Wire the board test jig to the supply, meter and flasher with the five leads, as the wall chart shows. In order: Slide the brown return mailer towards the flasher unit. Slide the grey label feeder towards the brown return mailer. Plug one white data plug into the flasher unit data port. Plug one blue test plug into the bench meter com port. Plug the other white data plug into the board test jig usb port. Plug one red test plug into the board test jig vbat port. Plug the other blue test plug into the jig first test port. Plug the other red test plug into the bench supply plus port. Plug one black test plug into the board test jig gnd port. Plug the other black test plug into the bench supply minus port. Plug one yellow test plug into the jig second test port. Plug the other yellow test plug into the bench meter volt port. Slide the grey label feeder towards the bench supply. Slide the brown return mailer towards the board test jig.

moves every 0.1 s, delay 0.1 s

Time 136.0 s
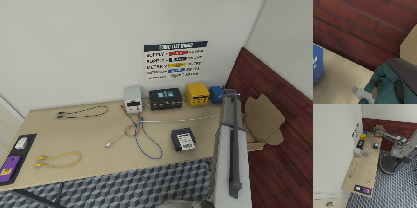C546 R620695429483595528598514513000t518535604i519559604m507533570r492529564l483531557e593640385 E500546

R497516520
R497518523
R497514522
R497508519
R497504516
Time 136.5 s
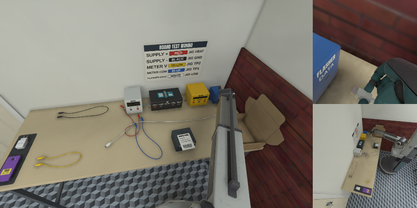C546 R619702439483595528598514513000t518535604i519559604m507533570r492529564l483531557e592647394 E500546

R498502513
R499500508
hold
hold
hold
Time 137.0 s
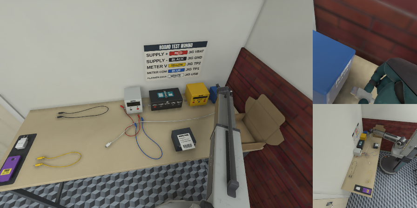C546 R618703444483595528598514513000t518535604i519559604m507533570r492529564l483531557e591648400 E500546

hold
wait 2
R500499506t501518488i504481486
R500498512t501519488i504481485
R499499511
R499500508
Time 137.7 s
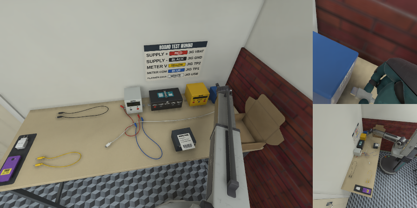C546 R618703446483595528598514513000t517535604i519559604m507533570r492529564l483531557e591648402 E500546

R499500506
R499499505
R499499504
R500500503
R500500502
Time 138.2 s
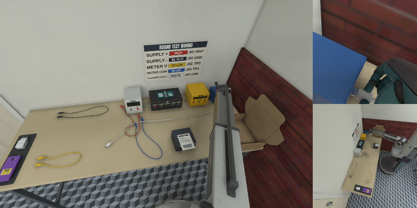C546 R617703449483595528598514513000t516535604i519559604m507533570r492529564l483531557e591647405 E500546

hold
hold
hold
R499500502t504520486i504480484
hold
R498501503
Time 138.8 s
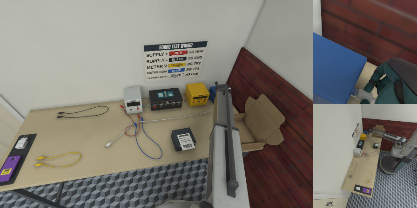C546 R617703450483594528598514513000t515535604i519559604m507533570r492529564l483531557e591647406 E500546

R498501504t505520486
R498500505
R497500506
hold
hold
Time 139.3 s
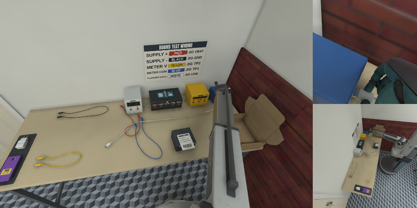C546 R617703451483594528598514513000t514535604i519559604m507533570r492529564l483531557e591648406 E500546

R499501502
R500501500
R501501497
R502501495
R502500495
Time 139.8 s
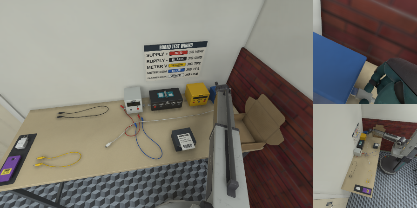C546 R617703449483594528598514513000t517535604i519559604m507533570r492529564l483531557e591647405 E500546

R501500498
hold
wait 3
R501500501
R501499502
R500499504
